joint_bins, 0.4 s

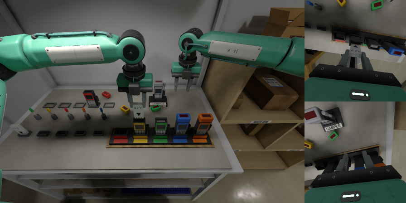R joints 107 28 -99 92 -75 89 -118, 612 -98 227, 1 0 -100, 2 -100 0, 45. L joints 108 32 -91 115 108 -92 87, 473 85 248, 0 0 -100, 7 -100 -1, 37. Torso joints 613. Base. Camera 139 6 570, 73 5 -68, 7 -100 0

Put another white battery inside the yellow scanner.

125 127 128 126 126 127 118 104 128 128 128 128 128 128 128 63 128 128 128 128
